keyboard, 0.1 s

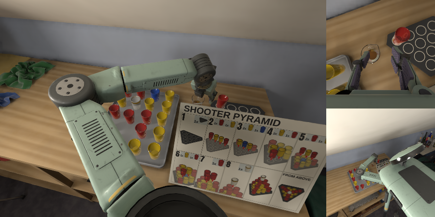R 195 480 516, 30 86 42, 82 0 -58, 57. Base. Head 12 48. Camera 585, 0 74 67, 100 0 0

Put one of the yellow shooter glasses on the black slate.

> a22 r1 s3 k2 e1 j1
